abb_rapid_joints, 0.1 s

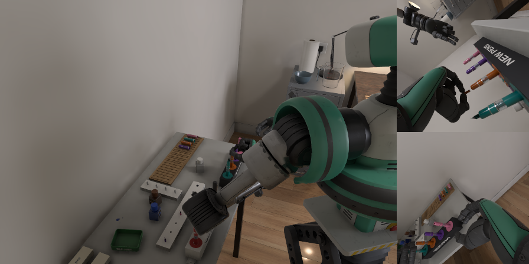R joints 65 15 -79 36 140 -52 3, 584 25 105, -45 84 -30, 86 32 -40, 27, tips 15 26 124, 24 68 125, 6 67 125, -10 40 66, -22 39 60. L joints 9 48 -55 117 -66 -61 13, 464 210 137, 76 65 -1, -65 76 0, 0, tips 18 -37 106, 19 -53 107, 7 -45 64, -10 -42 58, -21 -41 52. Torso joints 294. Base. Camera -469 573 840, 82 -20 -54, -24 -97 0
T_ROB_R: MoveAbsJ [64.9,14.7,-78.9,36.0,139.9,-52.2,3.5], vmax, fine, tool0;
T_ROB_R: g_MoveTo 26.7;
T_ROB_R: Set_thumb [14.7,25.8,124.0];
T_ROB_R: Set_index [23.8,67.8,125.1];
T_ROB_R: Set_middle [6.0,67.2,125.3];
T_ROB_R: Set_ring [-9.6,40.0,66.3];
T_ROB_R: Set_little [-21.6,39.3,59.5];
T_ROB_L: MoveAbsJ [9.1,48.3,-55.3,117.2,-65.6,-61.5,13.2], vmax, fine, tool0;
T_ROB_L: g_MoveTo 0.0;
T_ROB_L: Set_thumb [17.9,-36.7,106.4];
T_ROB_L: Set_index [19.4,-53.5,107.1];
T_ROB_L: Set_middle [6.7,-44.6,63.9];
T_ROB_L: Set_ring [-10.4,-41.8,57.6];
T_ROB_L: Set_little [-21.4,-41.0,52.1];
Set_torso [294.1];
Set_base [0.0,0.0,0.0];

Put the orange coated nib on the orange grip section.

T_ROB_R: g_MoveTo 27.0;
T_ROB_R: Set_thumb [14.7,25.0,123.8];
T_ROB_R: Set_index [23.8,68.2,125.0];
T_ROB_R: Set_ring [-9.6,40.0,66.0];
T_ROB_R: Set_little [-21.5,39.5,59.3];
T_ROB_L: MoveAbsJ [9.3,47.7,-55.6,116.3,-66.1,-61.3,13.6], vmax, fine, tool0;
T_ROB_L: Set_thumb [18.0,-39.3,105.1];
T_ROB_L: Set_index [19.9,-50.6,105.2];
T_ROB_L: Set_middle [6.7,-44.7,64.0];
T_ROB_L: Set_ring [-10.6,-42.1,57.2];
T_ROB_L: Set_little [-20.8,-41.0,52.0];
Set_base [-0.1,0.1,0.0];
